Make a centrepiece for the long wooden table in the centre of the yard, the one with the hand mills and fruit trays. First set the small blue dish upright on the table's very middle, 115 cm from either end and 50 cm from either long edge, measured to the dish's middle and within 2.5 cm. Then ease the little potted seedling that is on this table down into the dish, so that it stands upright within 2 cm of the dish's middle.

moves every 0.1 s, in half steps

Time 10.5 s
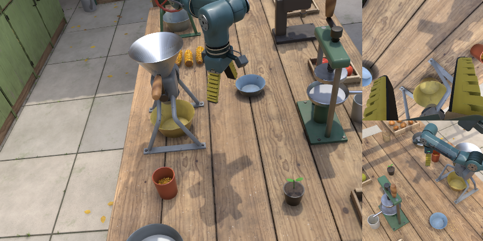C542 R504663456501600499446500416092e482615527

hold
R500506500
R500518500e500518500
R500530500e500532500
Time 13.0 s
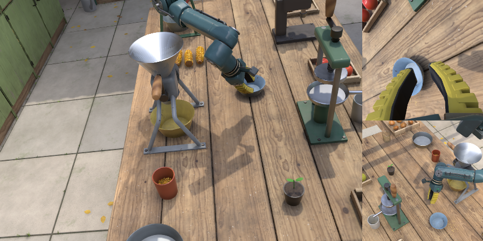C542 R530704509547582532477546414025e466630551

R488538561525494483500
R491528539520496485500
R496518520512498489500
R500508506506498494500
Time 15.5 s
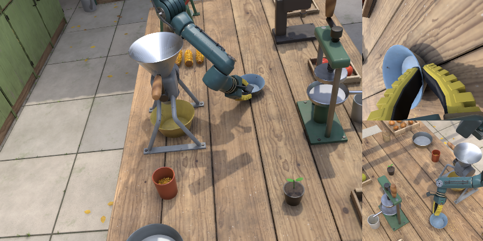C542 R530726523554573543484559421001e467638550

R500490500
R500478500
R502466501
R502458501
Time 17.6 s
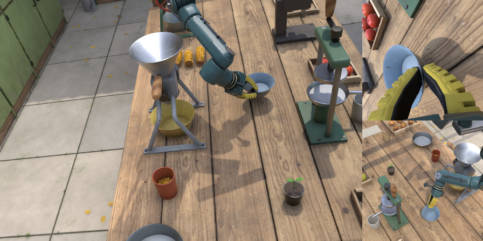C542 R534715509563572528464559428001e479634555

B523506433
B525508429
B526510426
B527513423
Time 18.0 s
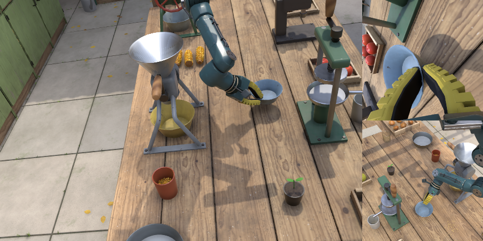C542 R537714498568572513449559437001e493634556

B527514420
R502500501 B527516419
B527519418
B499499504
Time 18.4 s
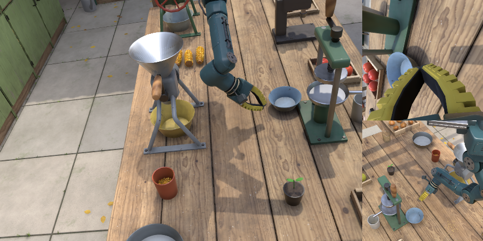C542 R538714489569572496435559452000e510634556

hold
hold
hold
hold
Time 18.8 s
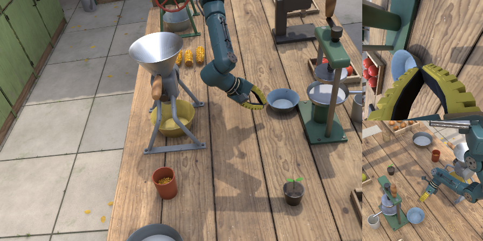C542 R539714491569572501439559447000e505634556

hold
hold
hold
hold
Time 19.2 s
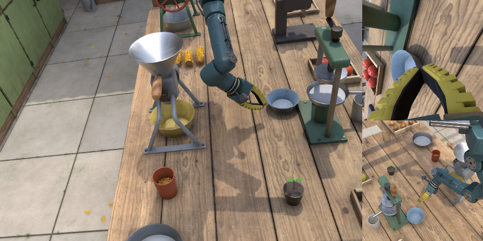C542 R538714491569572501439559447000e505634556

hold
hold
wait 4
R512490502500492500513
R526484504502486501524
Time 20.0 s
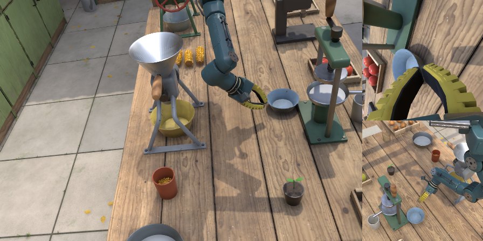C542 R540713492569572504441559445007e505634556

R537500510501484503500
R541522517501486503500
R534536519502492501500
R522542516
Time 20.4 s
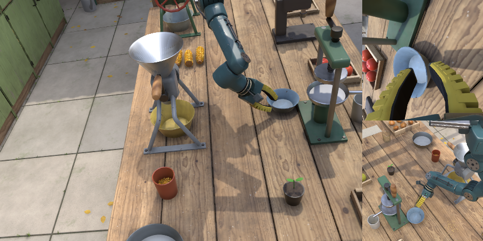C542 R548718495567573511445559441025e503635553

R515540513
R513534513
R510524508498500499500
R506518506
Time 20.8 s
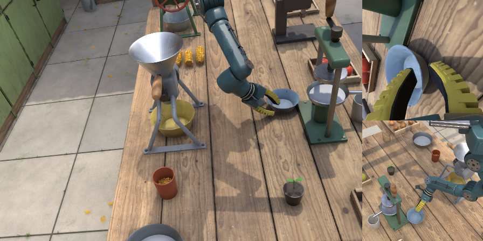C542 R550725497568573510445559441025e503637552

hold
hold
R499500502500500500475
hold
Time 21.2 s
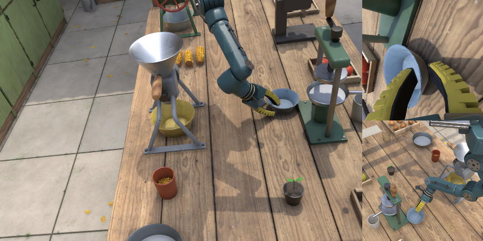C542 R551726498568573510445559441019e503638552

R500500500
hold
hold
hold
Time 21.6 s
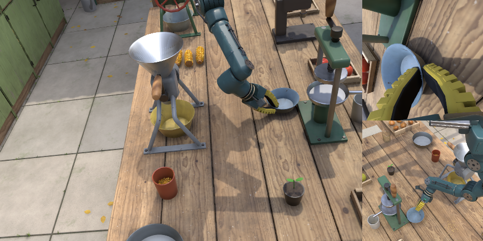C542 R550726498567573510445559441001e503637552

hold
R500490500
R500478500
R502466501
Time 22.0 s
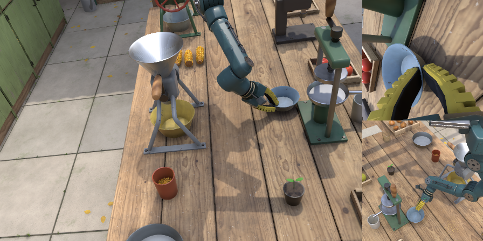C542 R550723498567573510445559441001e503637553

R501458498
R500460500
R500468500
R502482501
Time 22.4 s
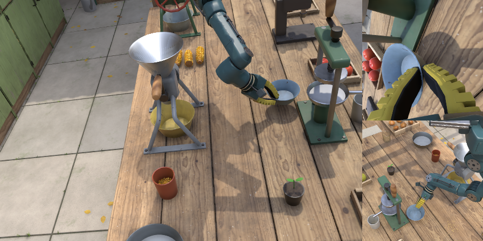C542 R550715498567573510445559440001e502633556

hold
R500498500
hold
hold
B501501496
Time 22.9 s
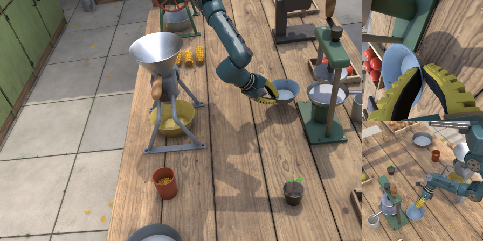C542 R550714498567573510445559441001e502633557

B502502489
B503503480
B505504472
B507505464
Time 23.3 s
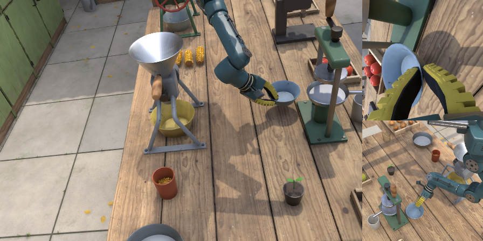C542 R549714495568573505441559445001e504633557

B508507457
B509508450
B510510444
B510512439
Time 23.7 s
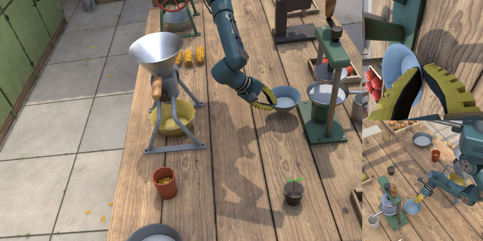C542 R547714488568573494433559455001e511633557

B511513434
B512514429
B511517425
B510519422
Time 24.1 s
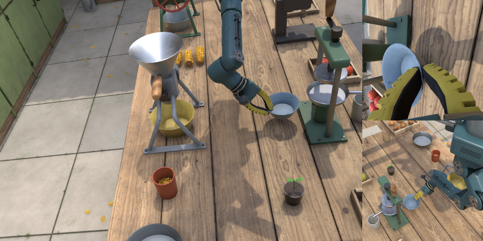C542 R542714483565573480425559471001e522633557

B511519421
B510520420
B507521419
B506521419
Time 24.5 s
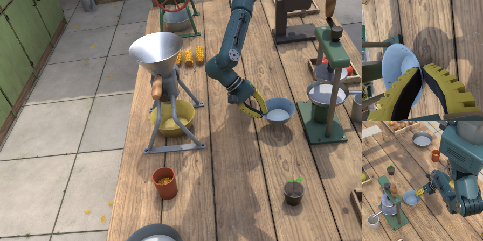C542 R536715480558573464420559490001e535633556

B506521420
B504521423
B502520426
B501519429
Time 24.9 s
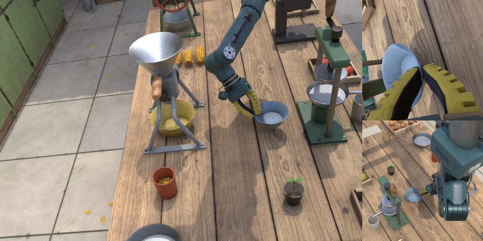C542 R530715480548573451420559509001e548633554

B500517434
R500500500 B499516439
B498514445
B498512451
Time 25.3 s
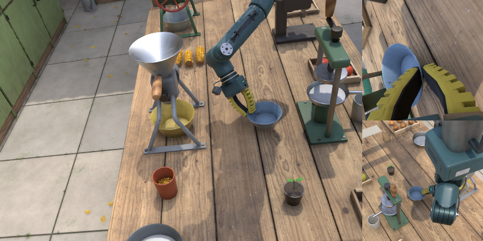C542 R526715483538573444423559524001e557633552

B498510458
B498508465
B498506472
B499504480
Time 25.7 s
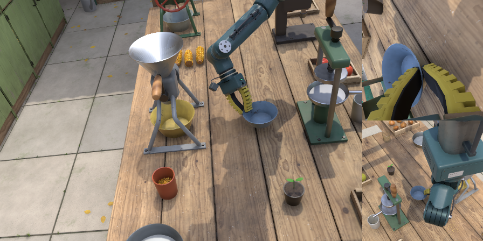C542 R523715485532573440426559532001e562633551

B500502489
hold
hold
hold
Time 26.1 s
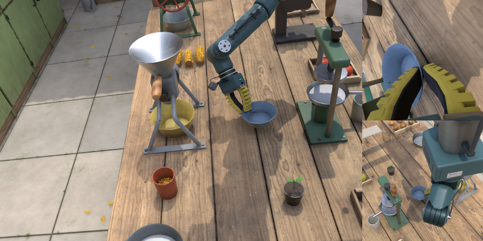C542 R522715485532573440426559532001e562633551

hold
hold
R491506508500502500500
R483514513500504500500
R484526510500506500500
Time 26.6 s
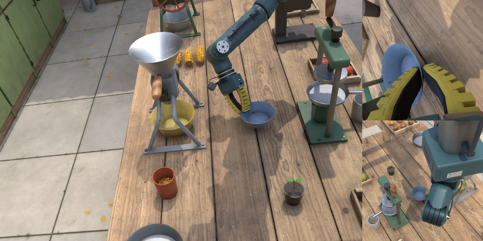C542 R521716487531573439426559533001e562634550

R492534506
R497534503500502500500
R499530502
R500524500
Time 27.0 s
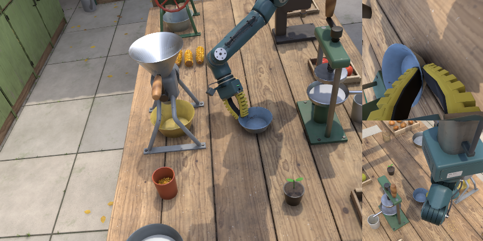C542 R520723488529573438427559535001e559637548

R500516500
R500508500
hold
hold
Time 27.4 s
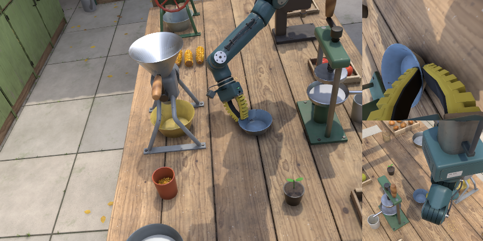C542 R519726488529573438427559535001e559638547

R500500500500500500518
hold
R500500500
hold
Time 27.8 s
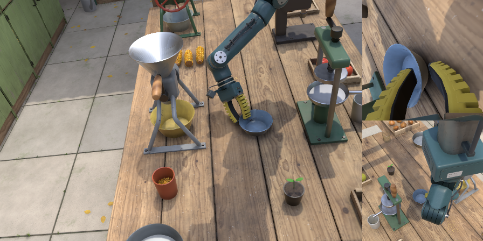C542 R520726488529573438427559535025e559638547

R500498500
R495488503
R490474505
R485460499499496502500
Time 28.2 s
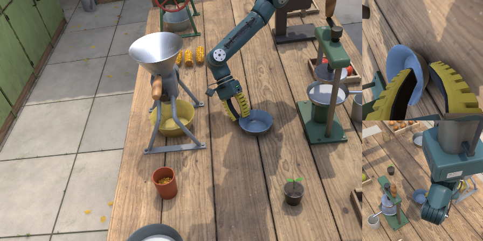C542 R519723488529573438427559535025e559637548

R486450485496492505500
R495448456494488511500
R508454431491482514511
R516462413490478518500
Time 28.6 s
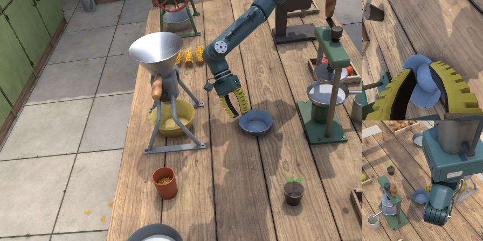C542 R518712480529573438420554526030e559634549

R518468405487476521516
R525474403487476521500
R530478402487478521509
R532482401487478521500
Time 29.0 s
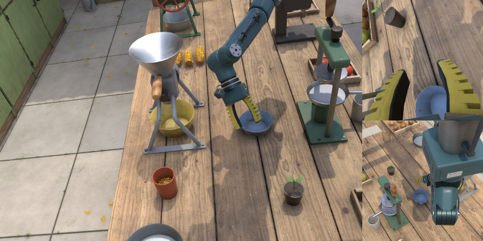C542 R523706458529572437409541506055e554635546

R533486404489480522510
R534490402489480522500
R538496403489480522513
R540498404488482523500
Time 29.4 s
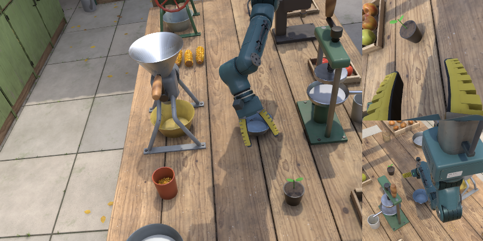C542 R531704436527571436404526488074e549636536

R541504406488484523510
R541512412488486523500
R538518422488488523500
R527520444491490520500
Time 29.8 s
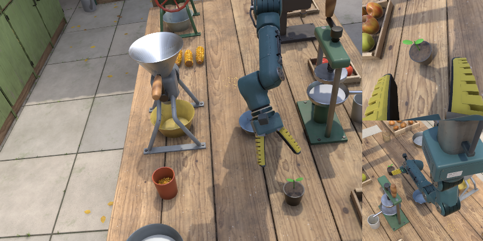C542 R540706417523570432403507475084e549637523

R515518467493494515500
R504512487
R501506498
hold
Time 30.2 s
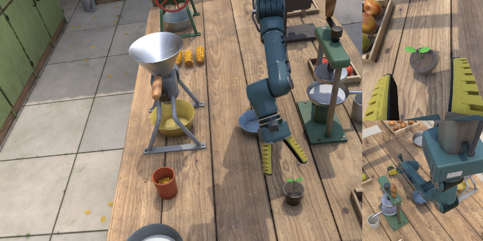C542 R542708412520569431404500472084e550638519

hold
R501514490
R505528478
R508532469499500502500
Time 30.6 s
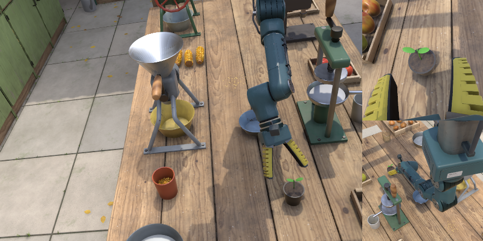C542 R543711410520569431404500473084e550638515

R510534470499500502493
R509532471
R507528473500500500490
R506524477
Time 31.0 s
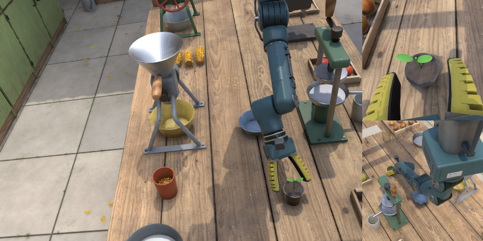C542 R545719403520569431404500472075e550637505

R506520483
R504514489
R502508492
R502504494
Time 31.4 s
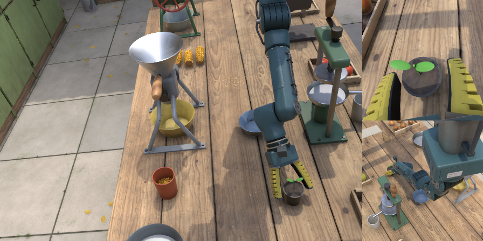C542 R546722400520569431404500472075e550636499

R501502498500500500497
hold
R498498499500500500480
hold
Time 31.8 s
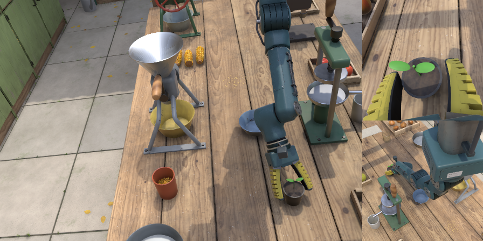C542 R546722400520569431404500472066e550636499

R500500500
hold
hold
R502488501500500500495
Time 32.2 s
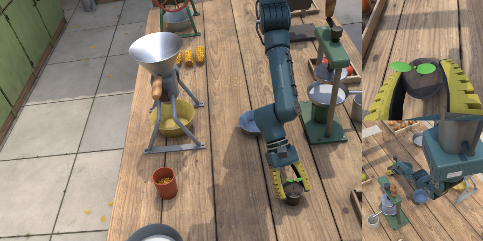C542 R546722400520569431404500472056e550636499

R502472501
R500454500
R498442499
R500444500
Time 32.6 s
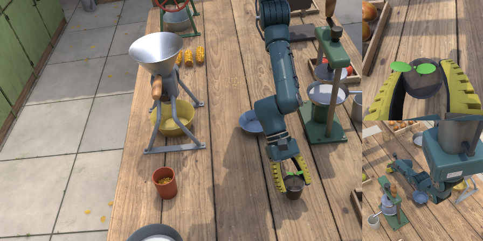C542 R546713400519569431404499472056e550635504

R501454498
R501474498
R501490498500500500500
R500500500
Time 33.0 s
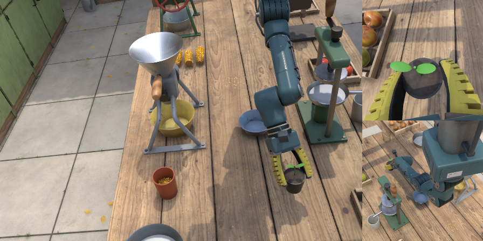C542 R546706400519569431404499472056e551634507

hold
hold
hold
R494504519500494500500
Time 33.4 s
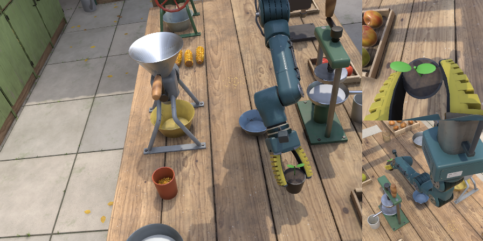C542 R546706400520569431404499472056e551634507

R487506540500488500500
R478510568500482500500
R474510586500476500500
R475508601501476498500
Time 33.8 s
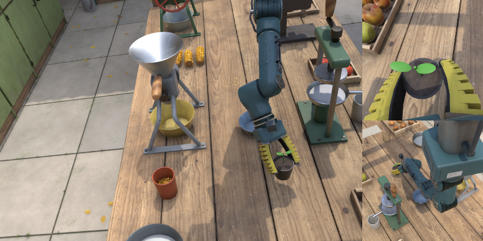C542 R541709417529570435409499458056e548637518

R478504606501478498500
R480500607500480500500
R480498607500482500500
R484496608500484500500
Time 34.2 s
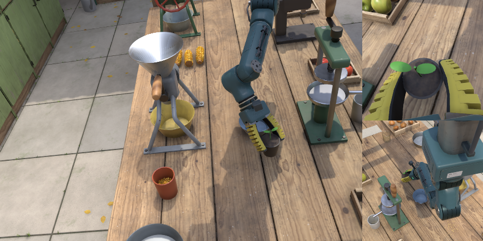C542 R536708441538570439416499446056e549639535

R486494609501486498500
R488492610501488498500
R486492607500488500500
R489494606500490500500
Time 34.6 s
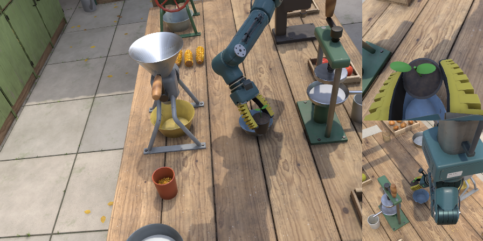C542 R533706465543569443421499439056e555637548

R491494598503490499500
R494500576503490499500
R497506549500492500500
R498506525
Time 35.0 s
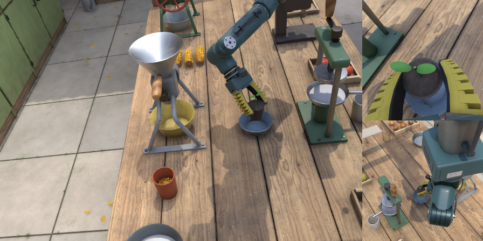C542 R532707479547569445425499434056e561636552

hold
hold
R500500500
R499502502
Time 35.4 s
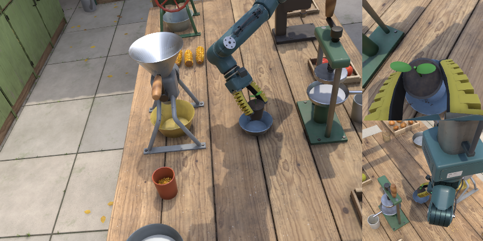C542 R532707480547570446425500434056e561636552

R497516501
R496534501
R498542499
R498542499
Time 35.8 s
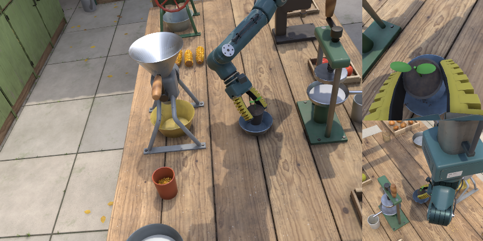C542 R532714480547569446425500434056e559638550

R499536502
R499530502
R500524500502500501500
R498516499
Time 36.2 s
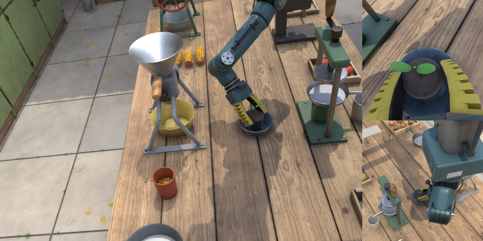C542 R532720480547570446425500434056e557640548

hold
R500502500
hold
hold
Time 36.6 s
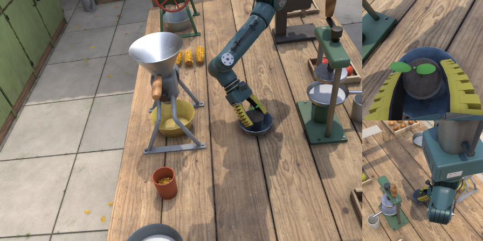C542 R532721480547570446425500434056e557640548

R500502500500500500510
R500502500500500500508
hold
hold
